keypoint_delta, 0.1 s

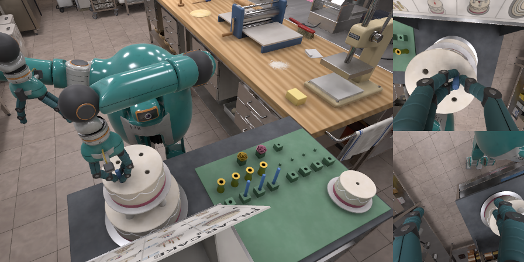R -490 489 558, 0 100 0, 100 0 8, 126, tips 0 -75 146, 12 74 147, -12 74 147. L -216 505 346, 4 100 -1, -90 3 -43, 0, tips 0 9 146, 12 -9 147, -12 -4 147. Base. Camera 786, -2 71 71, 100 2 0

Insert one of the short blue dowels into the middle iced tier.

R500500500 L500506500500499500500499500t500497499i500503499m500501499
